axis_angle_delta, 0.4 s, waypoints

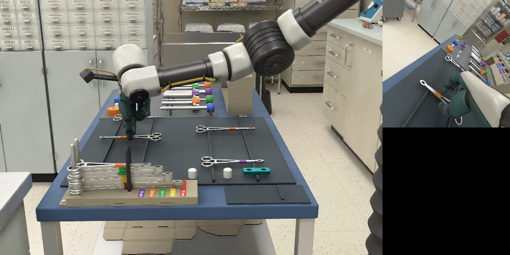R 325 -707 32, 0 0 -100, -57 -82 0, 23, tips 15 27 124, 24 66 125, 7 66 125, -10 40 66, -21 40 59. Base. Camera 968 313 426, -61 -73 -31, -77 64 -1

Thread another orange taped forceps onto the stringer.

position: 0.0 0.0 -1.0; rotation: 0.05 0.03 -1.00 0.5; thumb: 0.0 -0.1 0.0; index: 0.0 0.1 0.0; middle: 0.0 0.0 0.0; ring: 0.0 0.0 0.0; little: 0.0 0.0 0.0
base: 0.0 0.0 0.0
